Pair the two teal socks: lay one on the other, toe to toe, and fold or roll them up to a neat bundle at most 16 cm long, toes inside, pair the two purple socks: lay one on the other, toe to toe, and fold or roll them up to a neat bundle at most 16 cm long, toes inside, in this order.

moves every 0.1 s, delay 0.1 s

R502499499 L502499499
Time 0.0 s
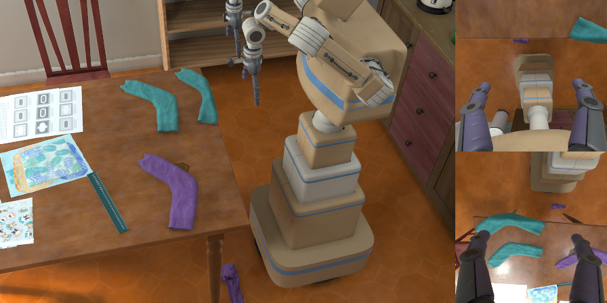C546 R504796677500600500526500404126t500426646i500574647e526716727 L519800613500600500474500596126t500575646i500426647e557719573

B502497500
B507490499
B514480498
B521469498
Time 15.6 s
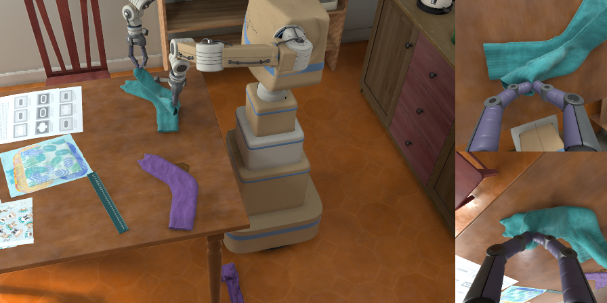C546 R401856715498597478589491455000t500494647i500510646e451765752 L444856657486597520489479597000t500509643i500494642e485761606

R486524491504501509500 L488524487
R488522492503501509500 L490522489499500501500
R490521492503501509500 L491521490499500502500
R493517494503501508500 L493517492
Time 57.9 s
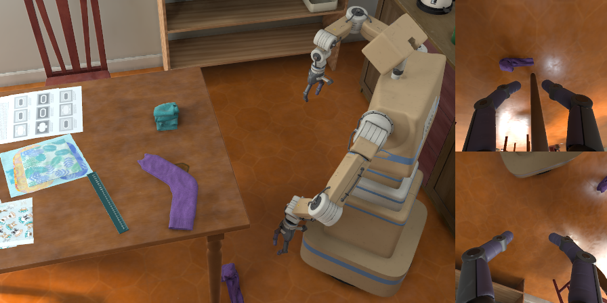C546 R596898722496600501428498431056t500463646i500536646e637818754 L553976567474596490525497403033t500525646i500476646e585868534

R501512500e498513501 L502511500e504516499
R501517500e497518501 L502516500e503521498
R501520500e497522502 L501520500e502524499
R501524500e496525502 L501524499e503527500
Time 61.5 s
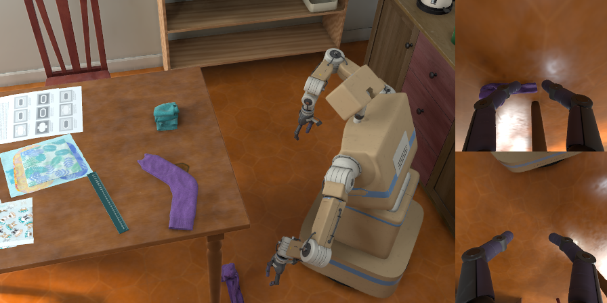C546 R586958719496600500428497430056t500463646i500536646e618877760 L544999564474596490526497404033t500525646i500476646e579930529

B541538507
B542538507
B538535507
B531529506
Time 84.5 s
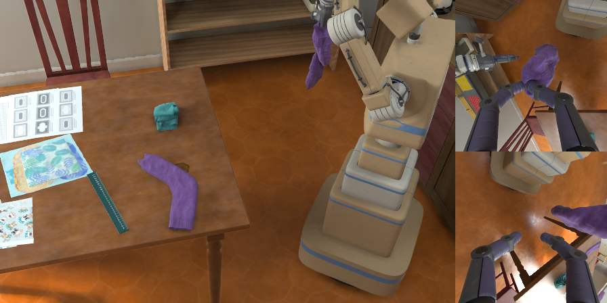C546 R591835732492587451488451414029t500477646i500522646e652766766 L584780685505591542487542410000t500500645i500484646e587729600

B531515519
B535517522
B538518524
B540519525
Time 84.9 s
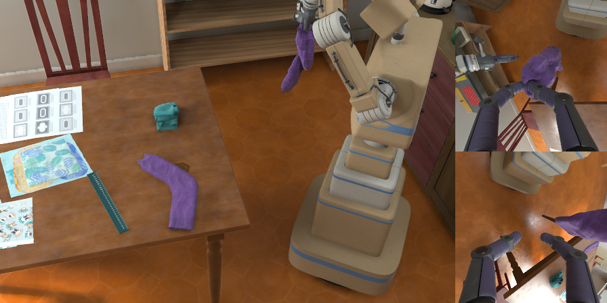C546 R570834727495587451493451413029t500477646i500522646e629766764 L566780680502591542492542410000t500500645i500484646e574729595

B543521526
B544522528
B546522529
B547523530
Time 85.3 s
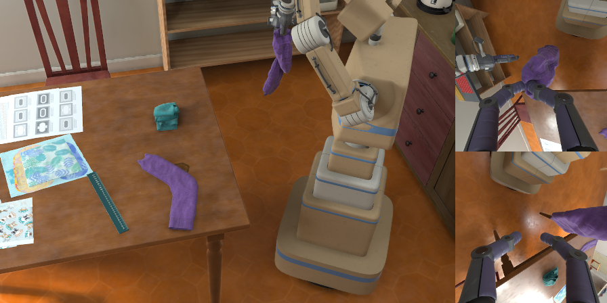C546 R543834719499587451500451413029t500477646i500522646e599766761 L543780672499591542499542409000t500500645i500484646e557729588

R501498499 B549524530
B547523530
B548524530
B547523530
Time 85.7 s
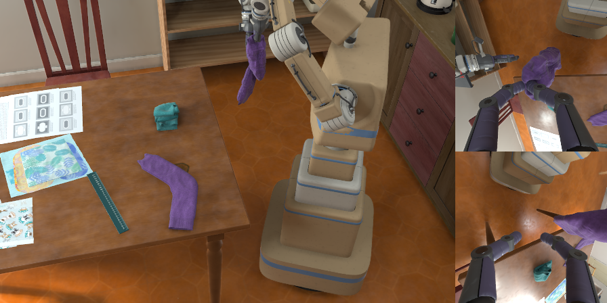C546 R514834708503587451507450413029t500477646i500522646e566766754 L518780661495591542507542410000t500500645i500484646e540729578

L501499498 B545522528
B544521528
B541520526
B538519524
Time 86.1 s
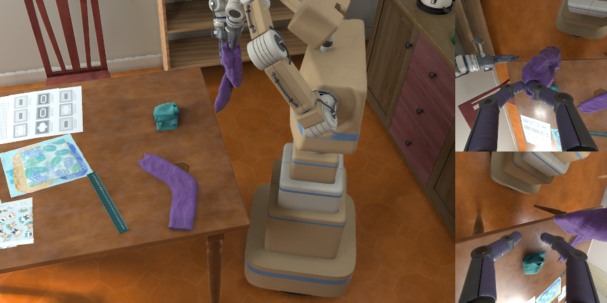C546 R488834695507587451514451414029t500477646i500522646e537766746 L496780648492591541514542410000t500500645i500484646e525729568

B536518522
B532515520
B529514518
B524511515
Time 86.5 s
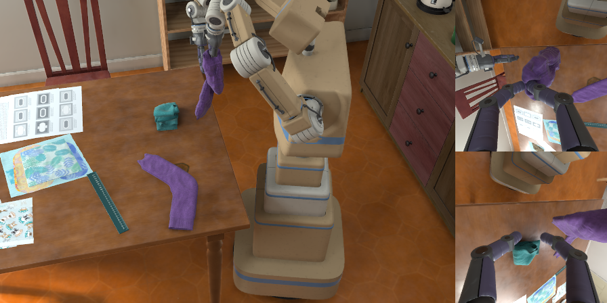C546 R470834684510587452519451415029t500477646i500522646e516766738 L481780638489591541520542411000t500500645i500484646e514729560

B520510513
B516507510
B511505507
B506503503
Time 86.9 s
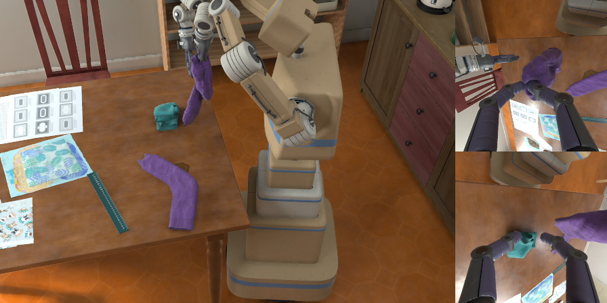C546 R461834678512587452522451416029t500477646i500522646e505766734 L473780633488591540522542412000t500500645i500484646e509729555

hold
hold
hold
hold
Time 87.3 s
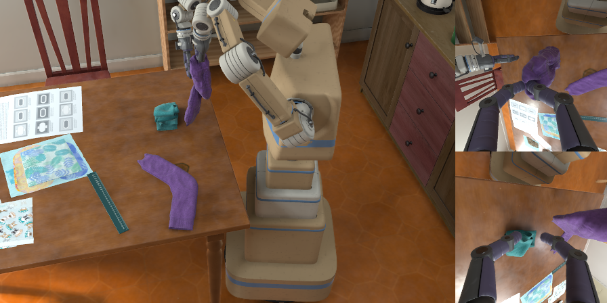C546 R461834678511587452522450416029t500477646i500522646e504766733 L473780632488591540522542412000t500500645i500484646e508729555

hold
hold
hold
hold
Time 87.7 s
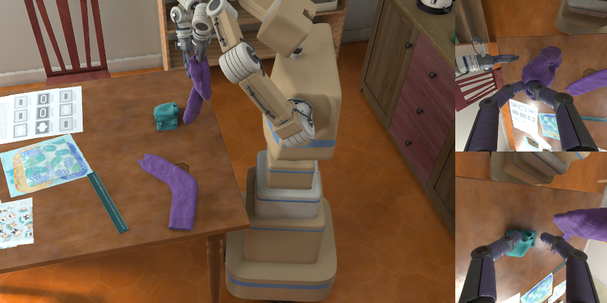C546 R460834678512587452522451416029t500477646i500522646e504766733 L473780632488591540522542412000t500500645i500484646e508729555

hold
hold
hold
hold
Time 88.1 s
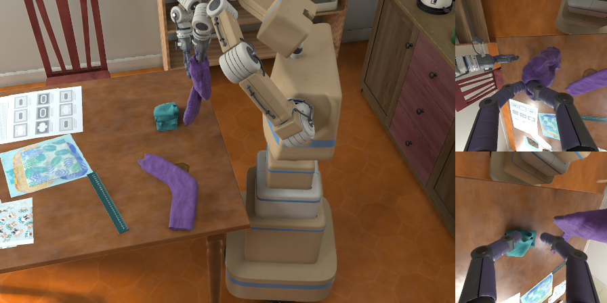C546 R460834678512587452522450416029t500477646i500522646e504766733 L473780632488591540522542412000t500500645i500484646e508729555

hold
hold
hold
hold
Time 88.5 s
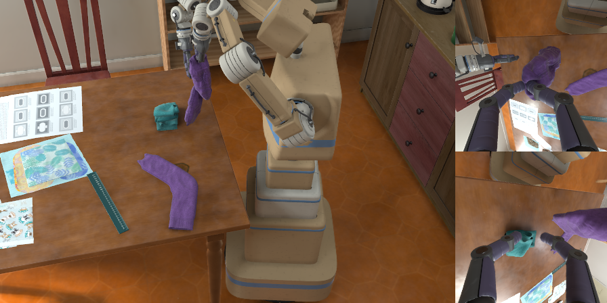C546 R461834678512587452522450416029t500477646i500522646e504766733 L473780632488591540522542412000t500500645i500484646e508729555

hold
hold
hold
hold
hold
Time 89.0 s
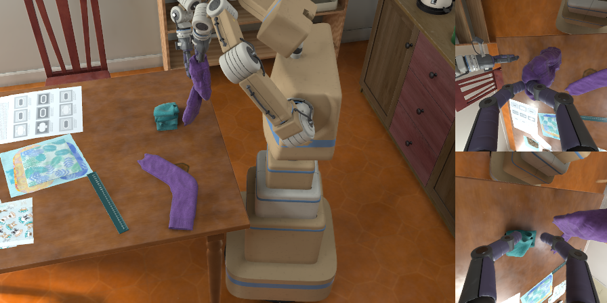C546 R460834678512587452522450416029t500477646i500522646e504766733 L473780632488591540522542412000t500500645i500484646e508729555

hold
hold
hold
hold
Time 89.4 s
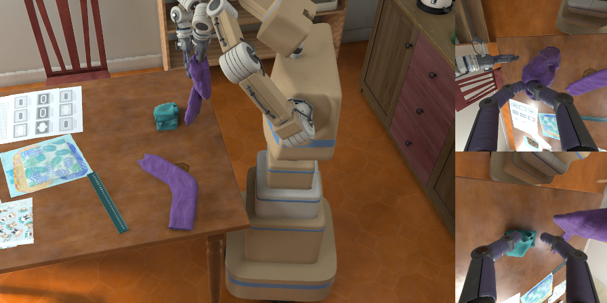C546 R460834678512587452522450416029t500477646i500522646e504766733 L473780632488591540522542412000t500500645i500484646e508729555

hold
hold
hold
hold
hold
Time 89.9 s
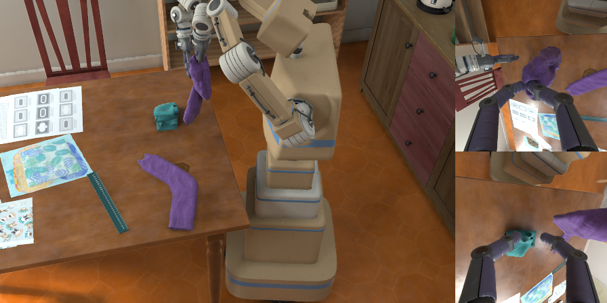C546 R460834678512587452522451416029t500477646i500522646e504766733 L473780632488591540522542412000t500500645i500484646e508729555

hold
L502499498500501500500
L502499496499504501500
L503500494498508501500
L505502489496516502500
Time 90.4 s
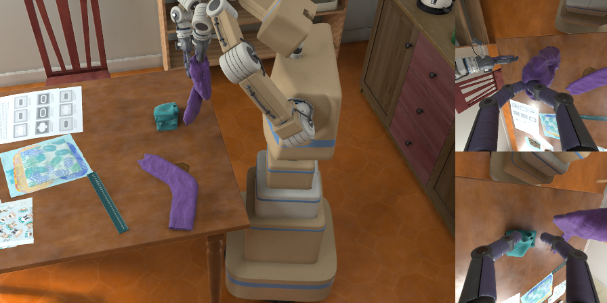C546 R460834678512587452522450416029t500477646i500522646e504766733 L473780631490591540517541410000t500500645i500484646e508729554

L507503486495523502500
L507505484494526502500t500486492i500523490
L507508485495525502500t500487493i500522491
L506517487494517501500t500488493i500520491
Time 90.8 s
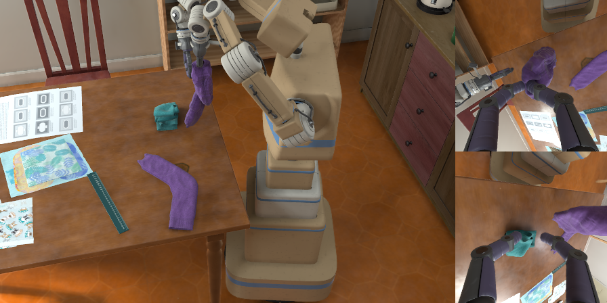C546 R461834678512587452522450416029t500477646i500522646e504766733 L476783626500594534484534407000t500500645i500484646e509728553

L505526488493507500500
L505530486491501500500
L506529482490500501500
L508526476489500501500
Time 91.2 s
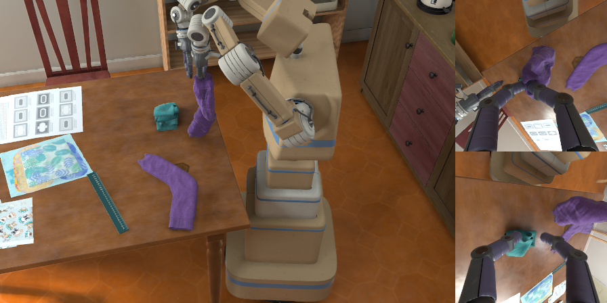C546 R460834678512587452522450416029t500477646i500522646e504766733 L478795620501597523478523405000t500500645i500484646e507730553

L509523472488500501500
L509522469487500501500e504497501
L510523468487499501500t500486492i500523490
L510524467492499499500t500483490i500527487
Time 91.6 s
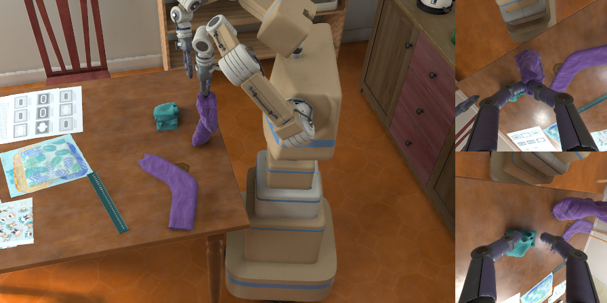C546 R461834678512587452522450416029t500477646i500522646e504766733 L481805608500600506478506403000t500500645i500484645e508729552

L510526466496500498500t500487493i500520492
L509528464498500497500t500484491i500525489
L510528464498500498500t500481488i500529485
L510528466498500498500t500478486i500533482
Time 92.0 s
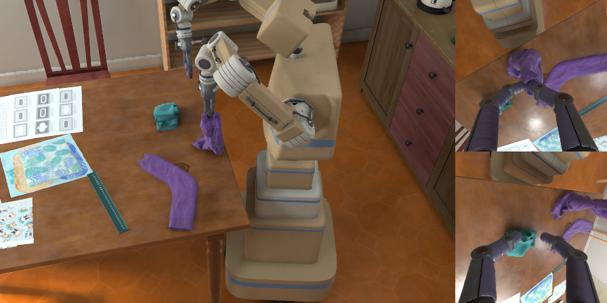C546 R460834678512587452522451416029t500477646i500522646e504766733 L485816594503600502479502402000t500500645i500485645e503733541

L511528466498500498500t500479487i500532483e492512476
L510528466498500497500t500485491i500524489e494512477
L510528465498501497500t500486492i500522490
L510528465498500497500t500487493i500520492
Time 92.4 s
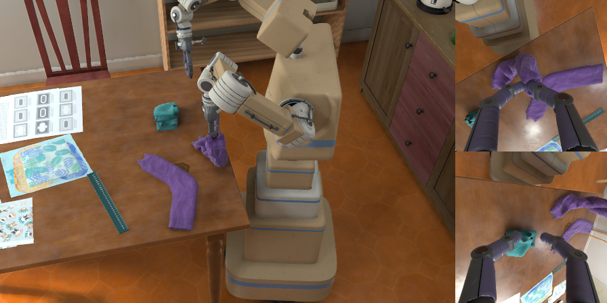C546 R461834678512587452522450416029t500477646i500522646e504766733 L489829580507600499478501402000t500500645i500485645e501739530

L510528465498500498500
L510528466498500498500
L509526468499500498500t500485492i500523490
L507521474499500498500t500486492i500521490
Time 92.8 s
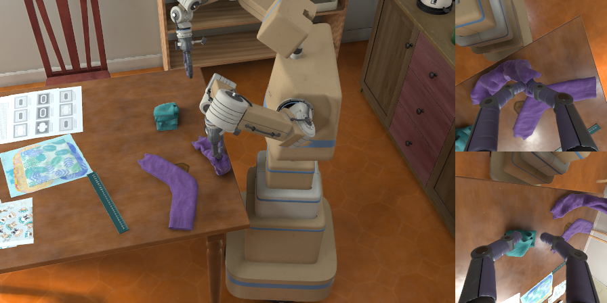C546 R460834678511587452522451416029t500477646i500522646e504766733 L493841566510599497478500402000t500501645i500485646e499746520

L506514481i500520491
L503506491
L502501497499500500500
hold
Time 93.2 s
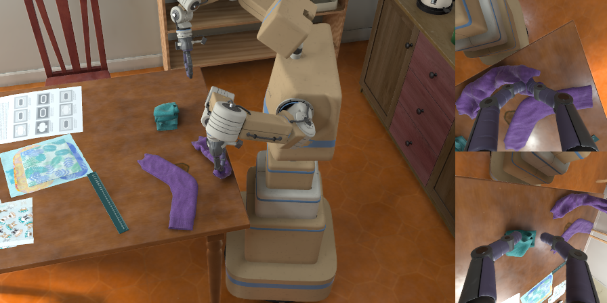C546 R461834678512587452522451416029t500477646i500522646e504766733 L494845561511599496478499402000t500500645i500485646e499749516

hold
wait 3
L500499501
hold
hold
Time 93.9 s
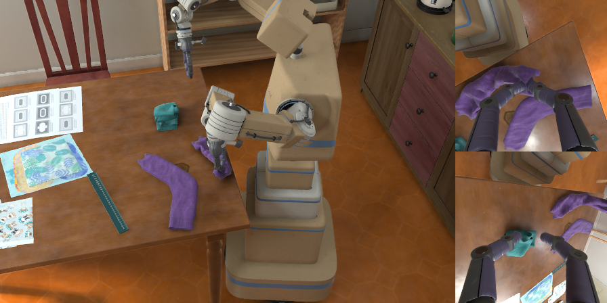C546 R461834678512587452522451416029t500477646i500522646e504766733 L494845561511599496478498402000t500500645i500485646e498749517

hold
R503501493502500501500
R505504485504500503500
R508508473506501505500
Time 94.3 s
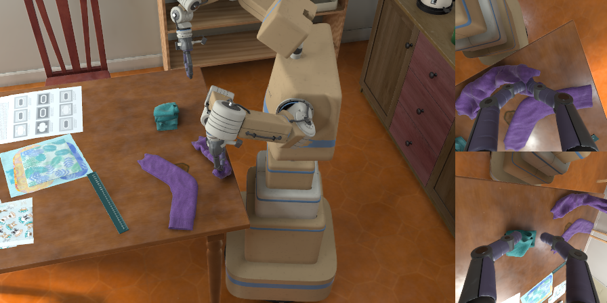C546 R461835676511588453522452415029t500477646i500522646e504767733 L494845561511599496478498402000t500500645i500485646e498749517

R510511463508501506500
R512514455510501507500
R512516452511501508500
R513516452511501508500
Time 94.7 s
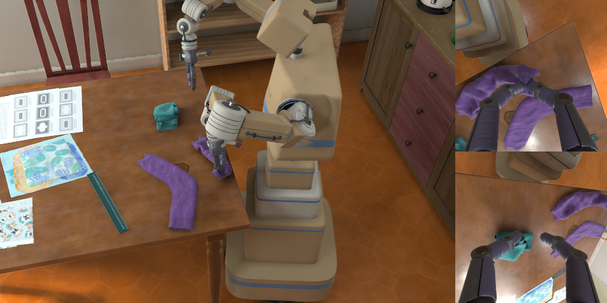C546 R464841661502594465525465410029t500477646i500522646e498767725 L494845561511599496478498402000t500500645i500485646e498749517

R513516453510501508500e478495452
R513516453510501508500
R512516454510501507500
R512515455510501507500 L501498500
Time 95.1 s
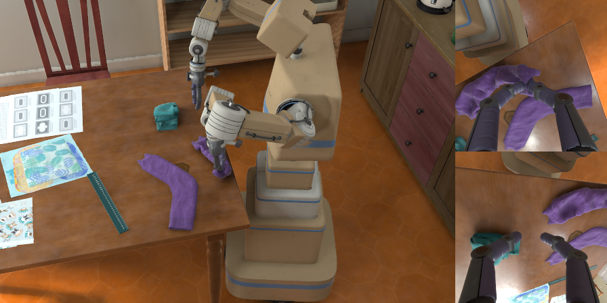C546 R469848642491598480527483405029t500477646i500523646e490766703 L494845561511599496478498402000t500500645i500485646e498749517

R511514458509501507500
R509510468506500506500
R507507480504500504500
R504503492
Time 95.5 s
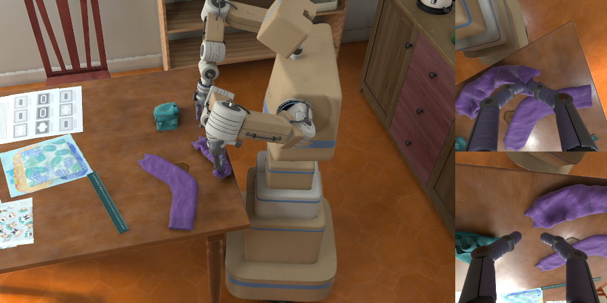C546 R473854627483598491527496404029t500477646i500523646e488767682 L493845560511599496478499402000t500500645i500485646e498749517

hold
hold
hold
hold
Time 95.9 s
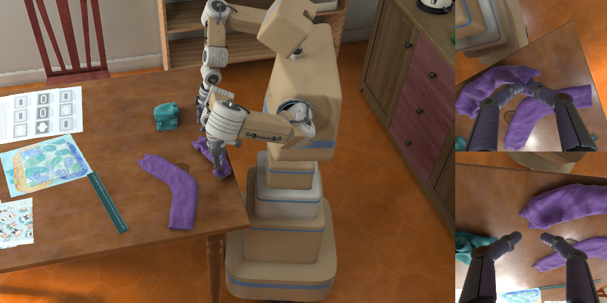C546 R473854625482598492527497404029t500477646i500523646e488767681 L493845561511599496478499402000t500500645i500485646e498749517

hold
hold
R500499502
hold
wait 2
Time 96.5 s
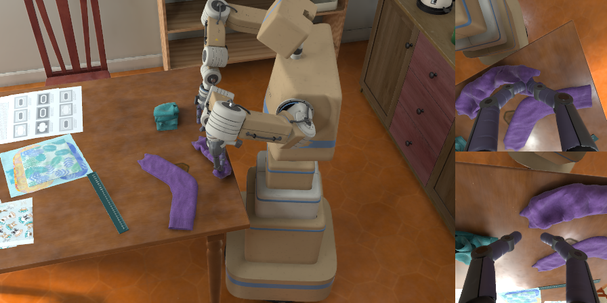C546 R473855626482598492527497404029t500477646i500523646e488767681 L493845561511599496478499402000t500500645i500485646e498749517

R501502500500496500500
R501506499500490501500
R501512497501482501500
R502517495501475501500
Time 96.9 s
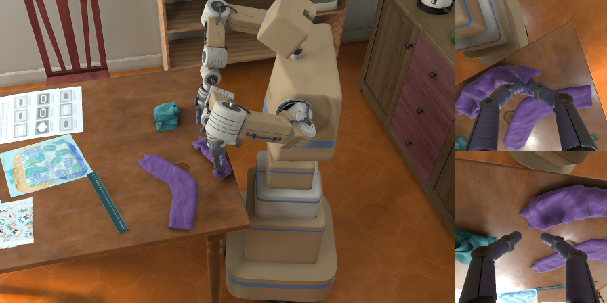C546 R473857625482598490536497407029t500477646i500523646e488769681 L493845561511599496478499402000t500500645i500485646e498749517

R502521494501470501500e497511501
R501522496500471502500e497512502
R501523497500481502500e497514500
R502524499499492501500e497518499
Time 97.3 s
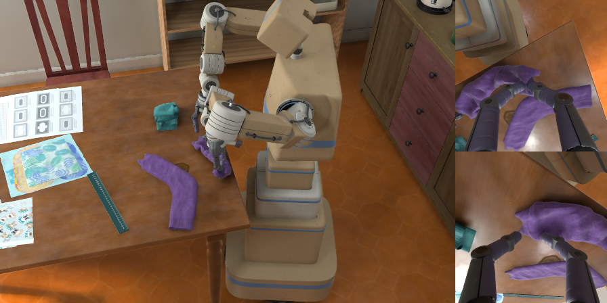C546 R473866623485598486568500427029t500477646i500523646e486774681 L493845561511599496478499402000t500500645i500485646e498749517

R501520500e498515499
R501512500 Le501499501
R501506501
hold
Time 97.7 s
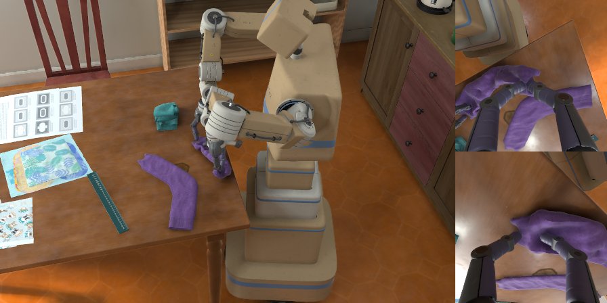C546 R473873622485598484571499430029t500477646i500522646e486778680 L493845561511599496478499402000t500500645i500485646e499748517

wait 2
Ri500501501
R502500500t500505500i500496500
R503500499
R504500498t500505500i500496500
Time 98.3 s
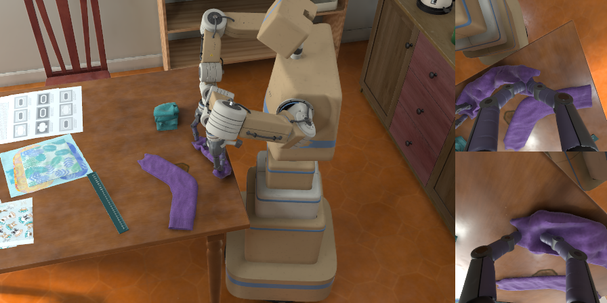C546 R473873622485598484571499430026t500479646i500521646e486778680 L493845561511599496478499402000t500500645i500485646e498748517

R504500498t500505500i500496500
R504501498t500505500i500496500
R505501498500500500500t500505500i500496501
R505500497t500505500i500496501
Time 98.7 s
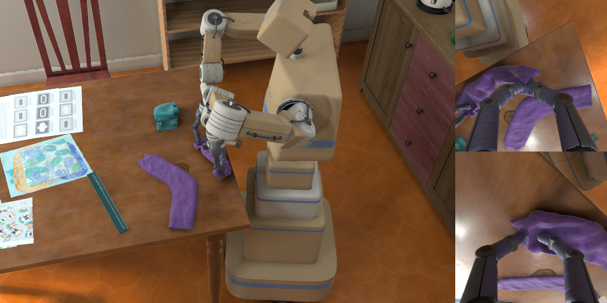C546 R474873621485598484571500430017t500483646i500516646e486778679 L494845561511599496478499402000t500500645i500485646e498748517

R505500497t500505500i500496501
R504501498t500505500i500496500
R504501498t500505500i500496500
R504501498t500505500i500496500
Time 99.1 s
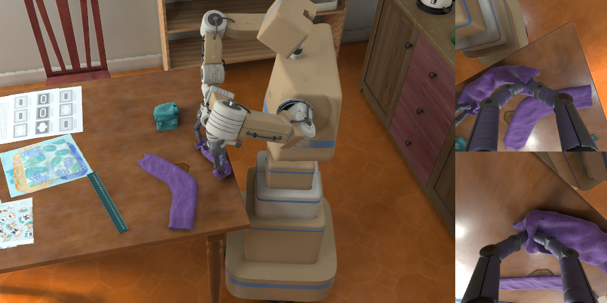C546 R475873620485598485571500430005t500488646i500510646e486778678 L494845561511599496478499402000t500500645i500485646e499748517

Rt500506500i500496501
Rt500506499i500496500
R503501500t500507499i500494500
Rt500504499i500493499
Rt500515493i500481491
Rt500528484i500465477
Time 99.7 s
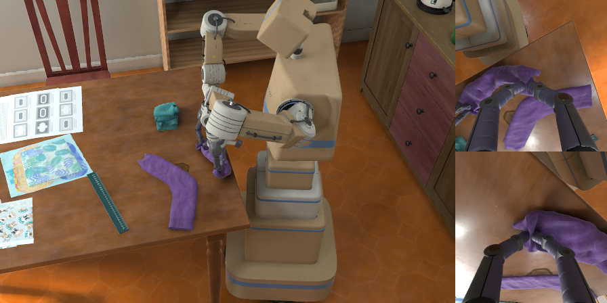C546 R476873620485598485571500430000t500490648i500507648e486778677 L494845561511599496478499402000t500500645i500485646e498748517

R503498501500500499500t500536476i500455463 L502498501501500499500
R505491502500500497500t500536476 L505495500503500498500
R506479505500500495500 L508492500505500496500
R509468507500500493500t500531481i500461472 L512489499508500494500
R511461509500500492500t500525486i500468480 L514487499510499492500
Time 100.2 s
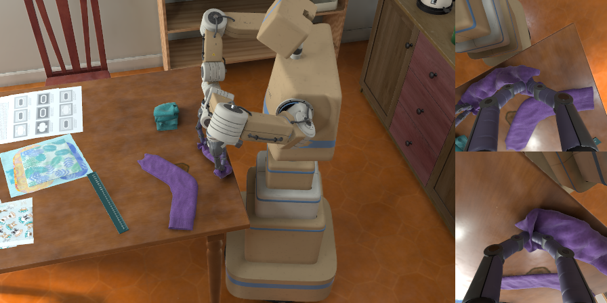C546 R477868621489598485571497430000t500491647i500507647e487773680 L495843561515599501478505402000t500500645i500485646e502749511

R512458509499500492500t500527485i500465477 L515486499512499492500
R511457510496499492500t500530482i500461473 L514486499513499492500
R511456511491499491500t500533479i500458468 L515486498515499492500
R512457512488500491500t500536476i500455463e508486543 L515487498516498493500
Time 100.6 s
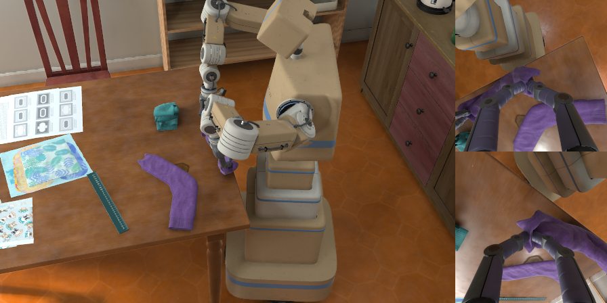C546 R482851624500598481571486431000t500491647i500507647e488765691 L501837560526595519482524405000t500500645i500484646e510755498

R511459512488500492500i500455464 L514488499516498493500
R510465509489499493500 L512489499515499494500t500487493i500521491
R508473507491499494500 L510491499513499496500e519515482
R505483505494500496500 L507494499508499498500
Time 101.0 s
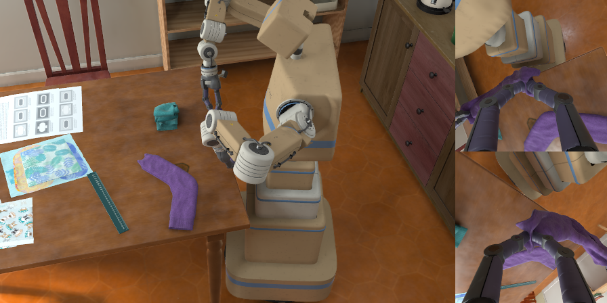C546 R486835628510593465569468435000t500491647i500507647e492762706 L507833560533585541487547413000t500500645i500484646e520763487

Rt500533478i500457467
Rt500528484i500464476
Rt500522488i500471483 L501499501500500500500
Rt500520490i500475486
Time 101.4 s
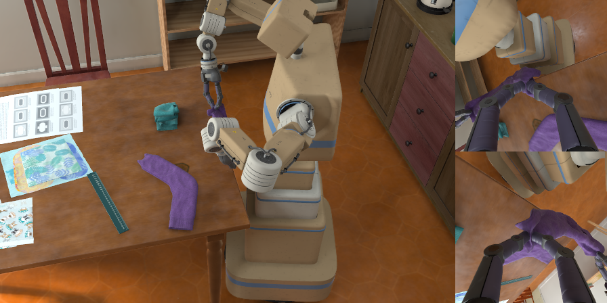C546 R487833628513592462568464436000t500491647i500507648e492762708 L508832560534583545488551415000t500500645i500484646e522764485

hold
R502499501
hold
B500500501
B502502508
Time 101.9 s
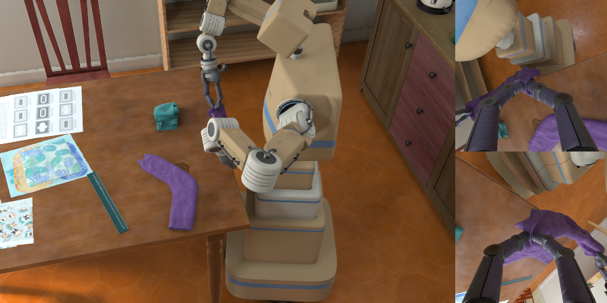C546 R487833628513592462568464436000t500491647i500507648e492762708 L508832560533583545488551415000t500500645i500484646e522764485

B504504521
B506507536
B508509549
B511512561
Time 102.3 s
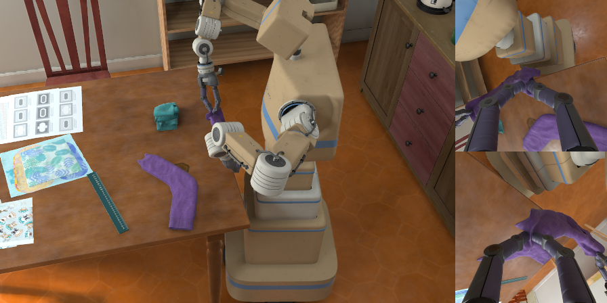C546 R484833619516592463573464442000t500491647i500507648e482762699 L511832552529583548496551414000t500500645i500484646e532764480

B512513569
B513514574
L501498501 B513515577
B512515574
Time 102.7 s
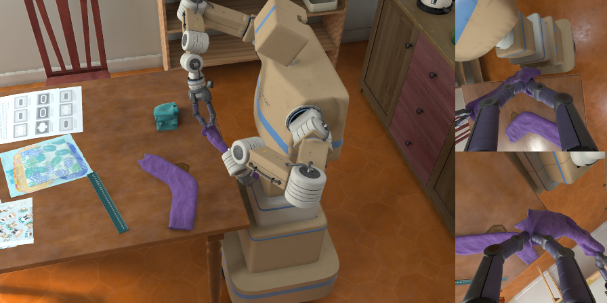C546 R480833597523592468584464459000t500491647i500507648e462762675 L520832537519583553513551415000t500500645i500484646e556764471

B512514570
B511512562
B508509549
B505506534
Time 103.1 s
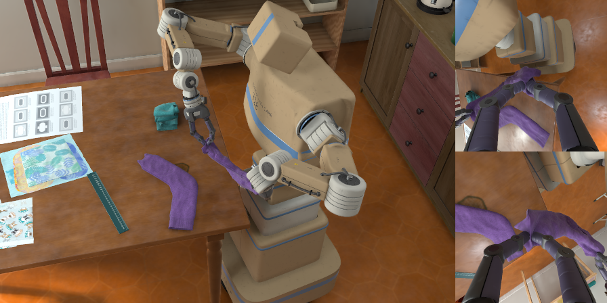C546 R481833577529592472590464474000t500491647i500507648e449762651 L531832526509583556529551419000t500500645i500484646e578764467

B503503519
hold
hold
hold
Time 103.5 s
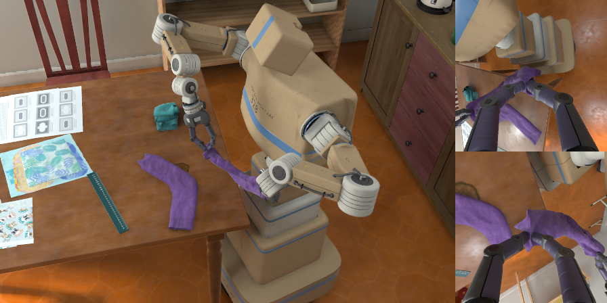C546 R481833574530592473591464477000t500491647i500507648e447762646 L533832524507583556531551420000t500500645i500484646e582764467

hold
hold
hold
hold
R494499507500502500500 L492498504496501502500
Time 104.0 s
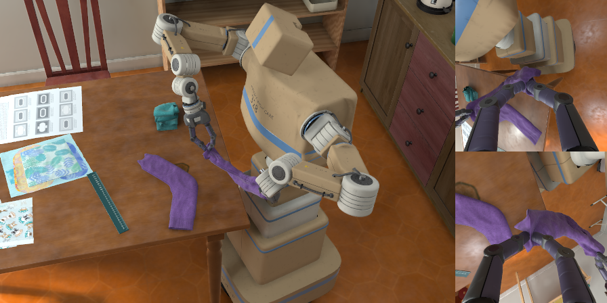C546 R481833574530592473591464477000t500491647i500507648e447762646 L533832524507583556531551420000t500500645i500484646e582764467

R488498513500503500500 L482498507492503504500
R480498520500505500500 L471498512489504508500
R476499524500507500500 L464498514489504511500t500485491i500523489
R473498526500508500500 L460498515489504515500
